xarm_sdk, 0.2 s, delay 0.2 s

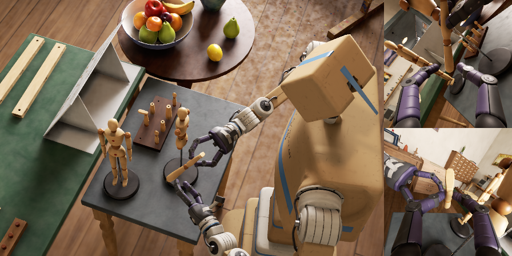R 367 -4 957, 62 79 5, 70 -57 43, 11, tips 0 -13 146, 0 14 146. L 399 62 910, 62 -78 -2, -50 -37 -78, 33, tips 0 25 146, 0 -25 146. Base. Camera 292 918 2464, 6 -57 -82, -99 -14 3
right.set_servo_cartesian([366.8, -4.5, 956.6, 83.5, -64.4, 147.7])
right.set_gripper_position(71)
right.move_thumb(0.0, -13.1, 145.6)
right.move_index(0.0, 14.0, 145.8)
left.set_servo_cartesian([398.6, 62.4, 910.0, -91.7, -38.7, -140.5])
left.set_gripper_position(220)
left.move_thumb(0.0, 24.6, 146.2)
left.move_index(0.0, -24.6, 146.4)
base.move(0.0, 0.0, 0.0)

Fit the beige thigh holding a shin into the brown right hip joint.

right.set_servo_cartesian([366.9, -4.6, 956.7, 83.4, -64.4, 147.8])
right.set_gripper_position(0)
right.move_thumb(0.0, -2.0, 141.0)
right.move_index(0.0, -2.0, 138.7)
left.set_servo_cartesian([406.9, 51.3, 908.7, -91.6, -40.5, -140.8])
left.set_gripper_position(222)
left.move_thumb(0.0, 24.8, 146.3)
left.move_index(0.0, -24.9, 146.6)
base.move(0.1, 0.0, 0.0)
